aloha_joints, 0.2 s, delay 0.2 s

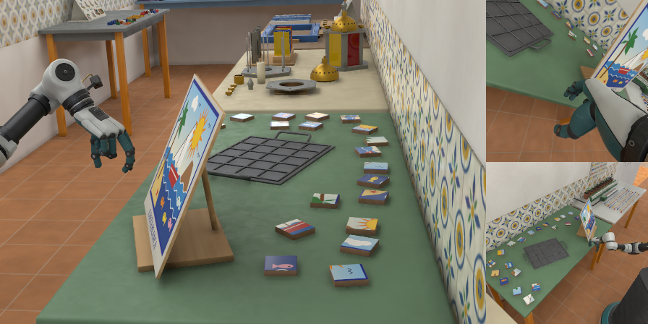R joints 9 38 121 6 -106 66, 416 -442 871, 0 1 -100, 51 -86 -1, 64, tips 15 7 124, 24 86 126, 6 87 125, -10 40 66, -21 39 59. Torso joints 284. Base. Camera -171 -1835 1341, 53 79 -31, 82 -57 -4
[0.152, 0.667, 2.109, 0.106, -1.851, 1.151, 0.67, 0.015, 0.007, 0.124, 0.024, 0.086, 0.126, 0.006, 0.087, 0.125, -0.010, 0.040, 0.066, -0.021, 0.039, 0.059, 0.284, 0.000, 0.000, 0.000]

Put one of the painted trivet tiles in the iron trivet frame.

[0.363, 0.541, 1.846, -0.068, -1.863, 1.109, 0.67, 0.015, 0.007, 0.124, 0.024, 0.086, 0.126, 0.006, 0.087, 0.125, -0.010, 0.040, 0.065, -0.021, 0.039, 0.059, 0.284, 0.000, 0.000, 0.000]
